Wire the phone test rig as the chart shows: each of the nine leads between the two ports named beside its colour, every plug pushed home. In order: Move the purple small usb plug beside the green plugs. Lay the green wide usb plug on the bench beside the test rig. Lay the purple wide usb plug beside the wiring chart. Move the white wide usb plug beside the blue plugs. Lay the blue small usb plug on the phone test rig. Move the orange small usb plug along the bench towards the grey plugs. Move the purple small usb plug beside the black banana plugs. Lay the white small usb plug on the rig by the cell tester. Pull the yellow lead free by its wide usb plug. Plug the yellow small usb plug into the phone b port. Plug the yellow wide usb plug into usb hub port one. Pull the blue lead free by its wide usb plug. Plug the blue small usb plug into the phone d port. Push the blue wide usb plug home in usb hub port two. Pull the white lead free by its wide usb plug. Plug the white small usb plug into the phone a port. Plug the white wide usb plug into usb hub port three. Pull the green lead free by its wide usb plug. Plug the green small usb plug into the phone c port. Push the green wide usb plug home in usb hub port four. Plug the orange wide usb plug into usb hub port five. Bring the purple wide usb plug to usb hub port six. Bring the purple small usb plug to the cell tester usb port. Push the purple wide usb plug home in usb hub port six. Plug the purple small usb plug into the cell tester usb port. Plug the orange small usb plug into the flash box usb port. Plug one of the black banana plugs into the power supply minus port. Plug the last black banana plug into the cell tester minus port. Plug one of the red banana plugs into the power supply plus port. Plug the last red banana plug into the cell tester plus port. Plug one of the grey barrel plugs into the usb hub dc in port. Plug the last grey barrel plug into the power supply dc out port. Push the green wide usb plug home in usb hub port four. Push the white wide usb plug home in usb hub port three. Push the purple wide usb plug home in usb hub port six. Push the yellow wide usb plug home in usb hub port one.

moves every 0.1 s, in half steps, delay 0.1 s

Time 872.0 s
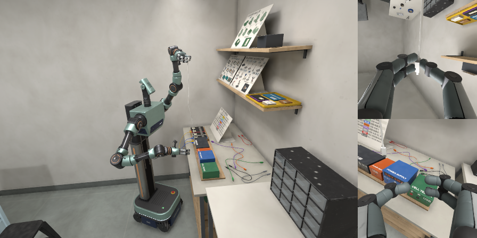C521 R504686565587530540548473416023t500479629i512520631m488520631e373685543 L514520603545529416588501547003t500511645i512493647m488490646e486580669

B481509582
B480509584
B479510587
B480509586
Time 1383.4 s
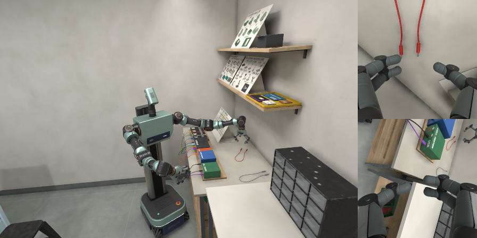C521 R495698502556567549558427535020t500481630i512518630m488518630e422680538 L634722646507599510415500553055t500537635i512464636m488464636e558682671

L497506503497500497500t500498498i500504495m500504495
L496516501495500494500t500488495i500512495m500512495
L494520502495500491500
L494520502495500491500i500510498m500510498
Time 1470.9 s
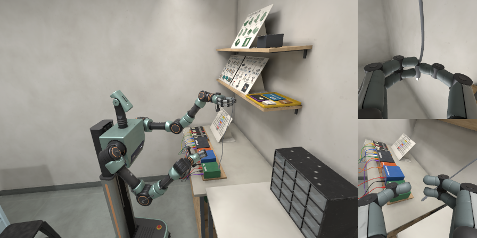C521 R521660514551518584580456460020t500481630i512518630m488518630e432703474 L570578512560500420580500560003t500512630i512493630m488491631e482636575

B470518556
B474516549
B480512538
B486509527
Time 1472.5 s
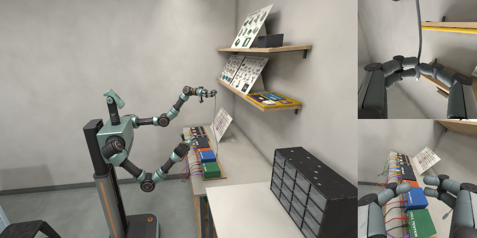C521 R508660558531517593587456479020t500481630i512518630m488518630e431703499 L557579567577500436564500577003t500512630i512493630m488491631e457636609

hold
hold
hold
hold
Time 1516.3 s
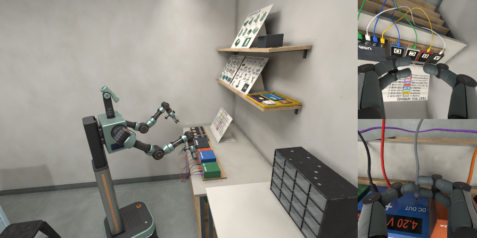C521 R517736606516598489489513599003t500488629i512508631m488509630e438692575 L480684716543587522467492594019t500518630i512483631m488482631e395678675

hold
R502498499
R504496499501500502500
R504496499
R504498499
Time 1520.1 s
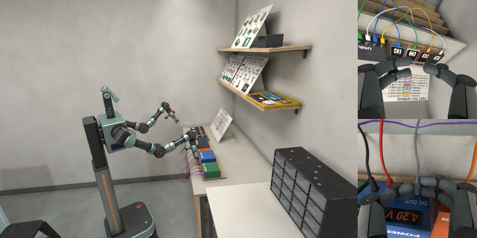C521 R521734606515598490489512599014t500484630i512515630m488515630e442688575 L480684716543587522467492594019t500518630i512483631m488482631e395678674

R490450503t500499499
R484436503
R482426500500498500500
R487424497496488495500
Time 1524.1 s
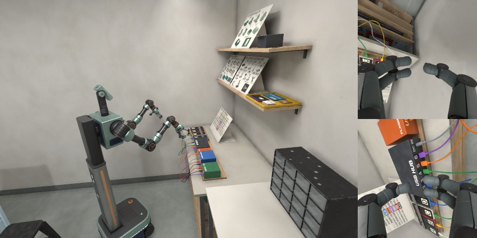C521 R504703660561579498422561517019t500481629i512518631m488518630e417695614 L431684759537587532446492584019t500518630i512483631m488482631e358678699

Rt500496505i500504504m500504504
Rt500483514i500519514m500519514
Rt500461518i500540517m500540517
Rt500455511i500544511m500544511
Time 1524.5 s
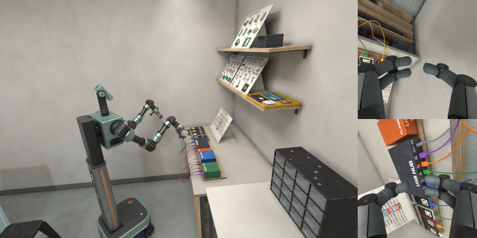C521 R504703659561579498422560517031t500475635i512523637m488524636e417695614 L431684759537587532446492584019t500518630i512483631m488482631e358678699

Rt500467503i500536502m500536502
Rt500479498
Ri500510498m500509498
Ri500504499
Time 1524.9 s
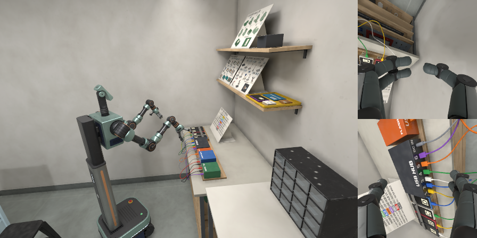C521 R504703659561579498422560517123t500430647i512570648m488570647e417695614 L431684758537587532446492584019t500518630i512483631m488482631e358678699

R497500500t500502500i500498500m500498500
R510522509496492495500t500511500i500489500m500489500
R525552524491482492500t500511499i500489500m500488500
R533574530487474490500t500510499i500490499m500489500
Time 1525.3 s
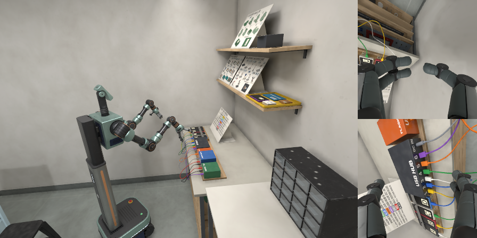C521 R505705660562579498423561515122t500430646i512569647m488569647e417695613 L431684758537587532446492584019t500518630i512483631m488482631e358678699

R528578531490472491500t500507499i500490499m500489499
R515552518494482492500t500506500i500489500m500488500
R502520506497492497500t500506500i500488500m500488500
R498500501t500506500i500488500m500487500
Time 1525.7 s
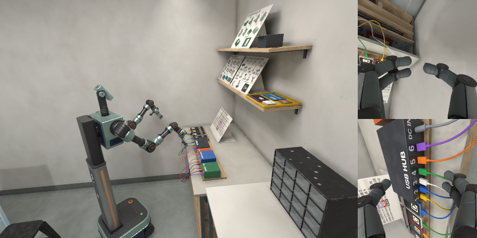C521 R511720666566575502425566497095t500442646i512555647m488553646e416697612 L432684759537587532446492584019t500518630i512483631m488482631e358678699

Rt500507500i500488500m500488500
Rt500508500i500488500m500488500
Rt500509500i500488500m500488500
Rt500509500i500488500m500488500
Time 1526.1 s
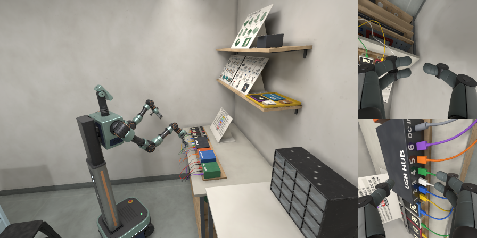C521 R511720666566575503425566496073t500449646i512540647m488539646e416697612 L431684758537587532446492584019t500518630i512483631m488482631e358678699

Rt500509500i500488500m500488500
Rt500510500i500488500m500488500
Rt500512500i500488500m500488500
Rt500512500i500488500m500488500
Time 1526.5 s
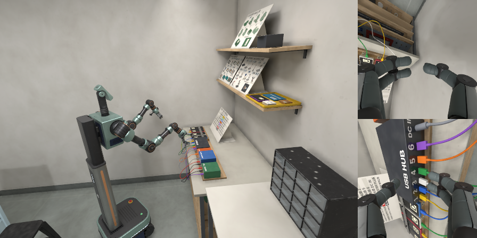C521 R511720667566575503425566496048t500461646i512526647m488525647e416697612 L431684758537587532446492584019t500518630i512483631m488482631e358678699

Rt500512500i500495500m500495500
Rt500513500i500494500m500495500
Rt500513500
Rt500503499i500496499m500496499
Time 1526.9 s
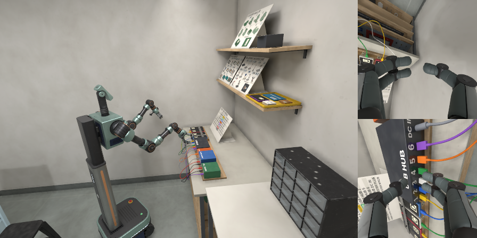C521 R511720667566575503425566496023t500476646i512517647m488515647e416697612 L431684758537587532446492584019t500518630i512483631m488482631e358678699

Rt500501500i500498500m500499500
Rt500505499i500497499m500497499
Rt500515495i500491496m500491496
Rt500522490i500485493m500485493
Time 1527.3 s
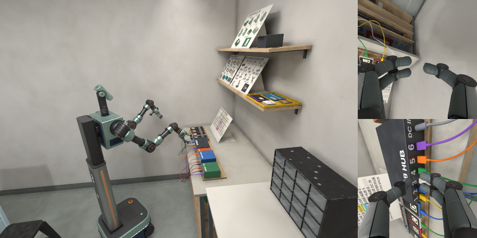C521 R511720667566575503425566496011t500484645i512512646m488511646e416697612 L431684758537587532446492584019t500518630i512483631m488482631e358678699

Rt500500501i500500501m500501500
Rt500492505i500508504m500508504
Rt500491505m500509504
hold
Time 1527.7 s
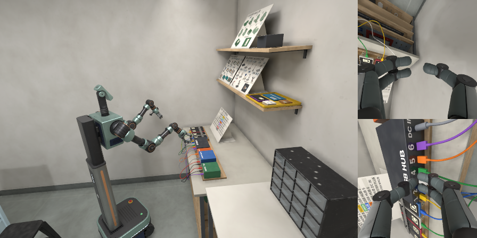C521 R511720667566575503425566496004t500489645i512510646m488510646e416697612 L431684758537587532446492584019t500518630i512483631m488482631e358678699

R504510499i500502500
R513532500
R516538500
R508528501
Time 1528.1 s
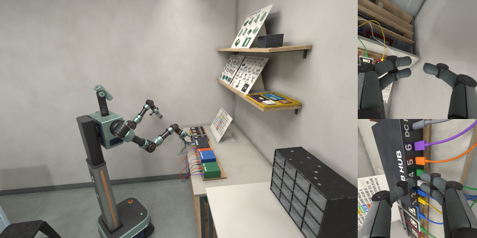C521 R513724667566575503425566496010t500486646i512513647m488513647e417696612 L431684758537587532446492584019t500518630i512483631m488482631e358678699

R502520499
R497516497
R500514497
R502512499
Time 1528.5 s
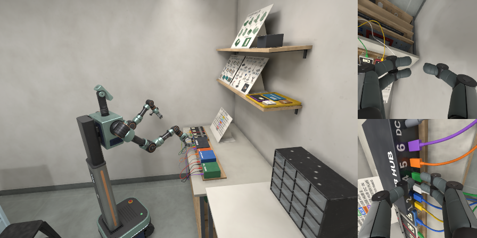C521 R514729667566575503425566496010t500486646i512513646m488513647e417696611 L431684758537587532446492584019t500518630i512483631m488482631e358678699

R504508499
R507502499
R507496499
R504496499
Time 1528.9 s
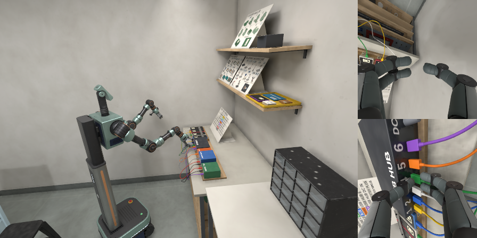C521 R515731667566575503425566497010t500486646i512513647m488513647e418696611 L431684758537587532446492584019t500518630i512483631m488482631e358678699

R506496498
R509496498i500499500
R510494499500500497500i500498500
R510494499m500497499
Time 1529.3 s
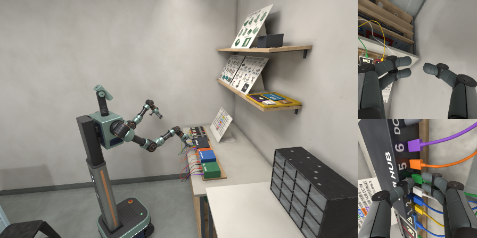C521 R516731667566575503425566496013t500486646i512516647m488516647e419695611 L431684758537587532446492584019t500518630i512483631m488482631e358678699

R510494499i500495499m500495499
R510494499i500493498m500494498
R510494497m500493498
R510494497i500492498m500492498
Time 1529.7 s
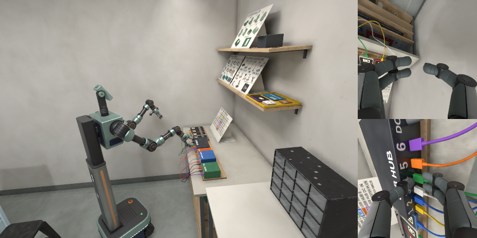C521 R517730667566575503425566496014t500486646i512517648m488517648e420694612 L431684759537587532446492584019t500518630i512483631m488482631e358678699

Ri500491498m500491498
Ri500490497m500490497
hold
Ri500489497m500489497
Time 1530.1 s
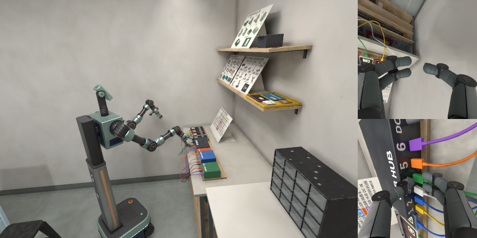C521 R516730667566575503425566496013t500486646i512516648m488517648e420694611 L431684759537587532446492584019t500518630i512483631m488482631e358678699

Ri500489497m500489497
R513492497i500489496m500488496
Ri500489496m500488496
R516490497m500488496
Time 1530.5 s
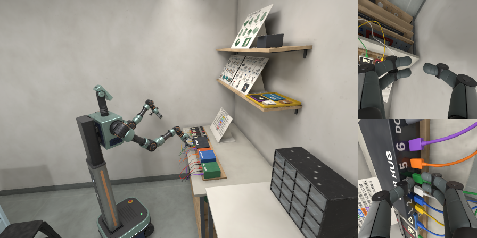C521 R516730667566575503425566496012t500486646i512515647m488516647e420694612 L431684759537587532446492584019t500518630i512483631m488482631e358678699

Ri500489496m500487496
R519492497
R519494497i500488496m500486496
R519496497i500488495
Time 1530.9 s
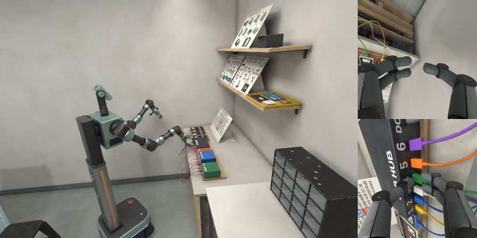C521 R516730667565576503424565496012t500486646i512515647m488516647e420694612 L431684759537587532446492584019t500518630i512483631m488482631e358678699

Rm500485495
R519494497i500488495
hold
R519490497
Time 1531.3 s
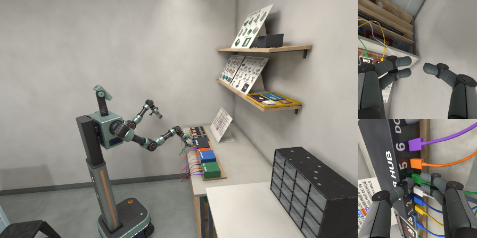C521 R516731667565576503424565496010t500486646i512513646m488513646e420694612 L431684759537587532446492584019t500518630i512483631m488482631e358678699

hold
Ri500489497
hold
R513492497
R507492496
R502494496
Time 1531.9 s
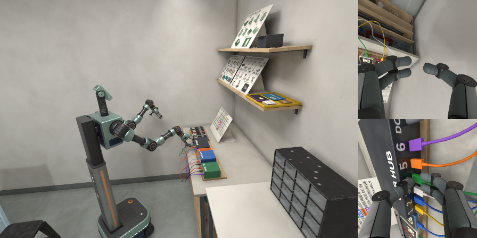C521 R516730667565576503425566496010t500486646i512513646m488513647e420694612 L431684759537587532446492584019t500518630i512483631m488482631e358678699

R497494497
R492492499i500492498
R490486501i500494498m500492497
R488476507i500497499m500494498
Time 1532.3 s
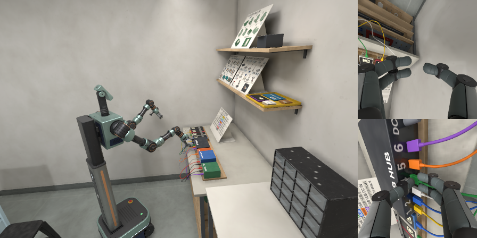C521 R515731667566575503425566496005t500486646i512508645m488508645e418696611 L432684759537587532446492584019t500518630i512483631m488482631e358678699

R489466515i500498499m500496498
R491466526i500500499m500498499
R491486536i500505501m500507502
R496496532i500507502m500509503
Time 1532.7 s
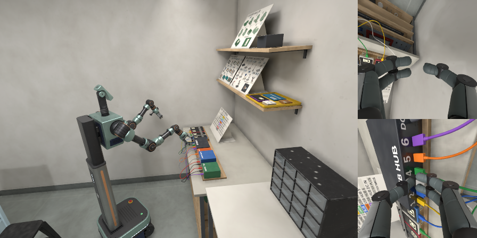C521 R514726670567574503426567497001t500486646i512506644m488504644e417695613 L431684758537587532446492584019t500518630i512483631m488482631e358678699

R499500514
hold
hold
hold
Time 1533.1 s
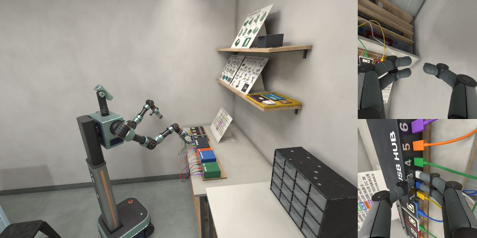C521 R514726674567574503426567496009t500486646i512512646m488512646e418692617 L432684759537587531446492584019t500518630i512483631m488482631e358678699

Ri500501500m500501500
R497500500
R499506498
R500512500
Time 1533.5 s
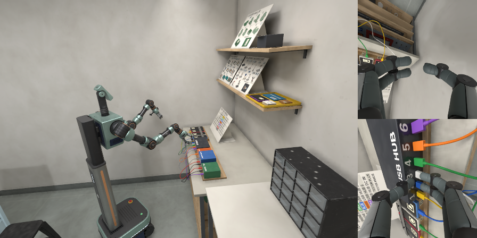C521 R513726674567574503426567496009t500486646i512513646m488513646e418692617 L431684758537587532446492584019t500518630i512483631m488482631e358678699

R500516500
R500514500
R499512498
R500508497
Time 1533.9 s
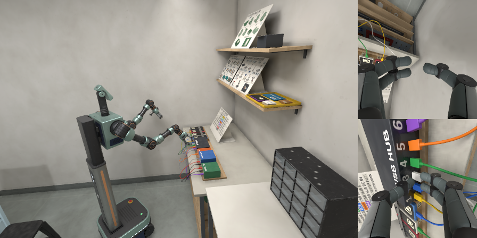C521 R514729675567574503426567496010t500486646i512513646m488513646e418692617 L431684758537587532446492584019t500518630i512483631m488482631e358678699

R503504495
R506500495
R506498495
R507496496
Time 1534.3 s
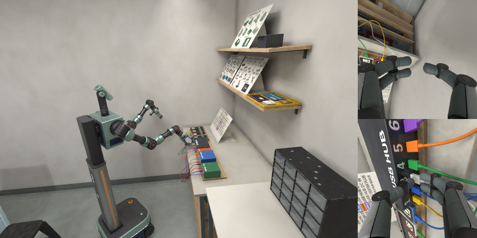C521 R515731674567574503426567496010t500486646i512513646m488513646e419692616 L431684759537587532446492584019t500518630i512483631m488482631e358678699

R506496498
R507494499
R509494498
R509494498m500498500
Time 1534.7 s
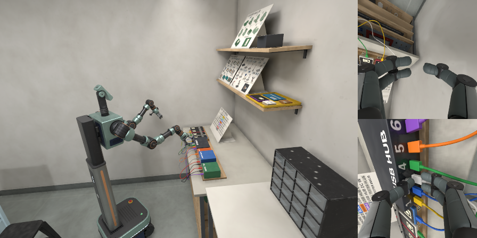C521 R516731674567574503426567496012t500486646i512515647m488515647e420691616 L431684758537587532446492584019t500518630i512483631m488482631e358678699

R510494497i500496500m500496500
R512492498i500495499m500495499
Ri500493499
R512492498i500492498m500492498
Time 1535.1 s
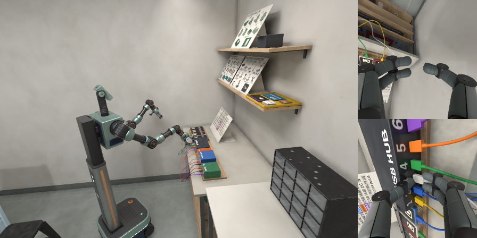C521 R516730674566575503425566496014t500486646i512518648m488517648e421690617 L431684759537587532446492584019t500518630i512483631m488482631e358678699

R513494497i500491498
Ri500490497m500491497
R516494497i500489497m500490497
R516496497i500488496m500489496
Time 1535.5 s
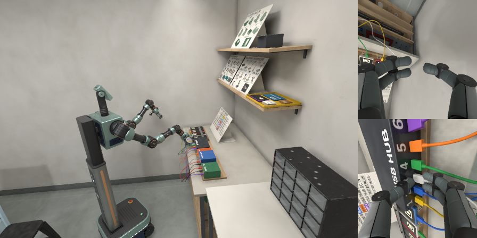C521 R516730674566575503425566496014t500486646i512518648m488517648e421689617 L431684759537587532446492584019t500518630i512483631m488482631e358678699

R516494497i500487496m500489496
R516492497i500487496m500488496
Ri500486496m500488496
Ri500486495m500487496
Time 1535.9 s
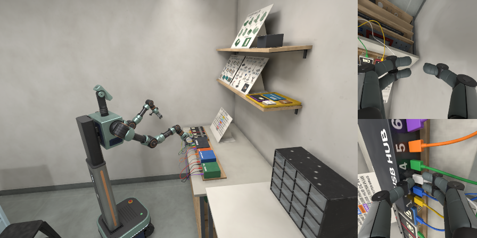C521 R516731674565576503424565496014t500486646i512517648m488517647e421689617 L431684759537587532446492584019t500518630i512483631m488482631e358678699

Ri500485495
Rm500486496
Ri500484494m500486495
Ri500484494m500485495
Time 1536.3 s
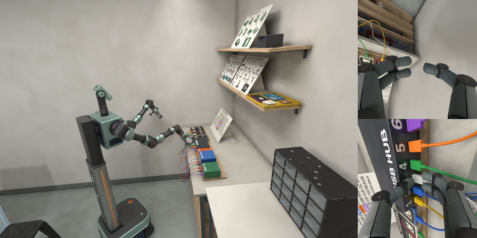C521 R516731674565576503424565496013t500486646i512516647m488516647e421689617 L431684759537587532446492584019t500518630i512483631m488482631e358678699

R516490497i500483494
R514488498m500485495
R514486498
R516486500i500484494m500486495
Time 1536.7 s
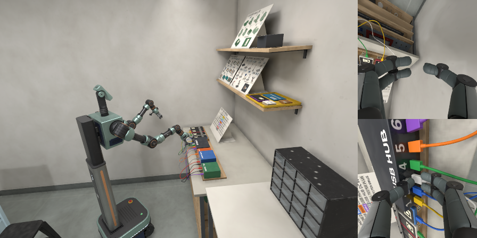C521 R516730674565576503424565496011t500486646i512514647m488514647e421689617 L431684759537587532446492584019t500518630i512483631m488482631e358678699

Rm500486495
R518488500
hold
R521490501
hold
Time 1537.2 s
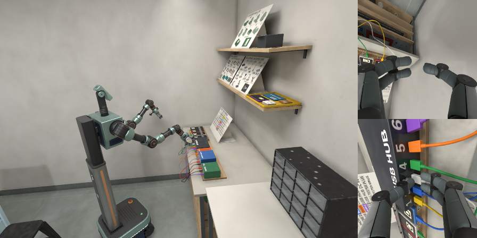C521 R516730674565576502424565496010t500486646i512513647m488513647e421689617 L431684758537587532446492584019t500518630i512483631m488482631e358678699

R521492501
hold
Ri500484493m500486494
hold
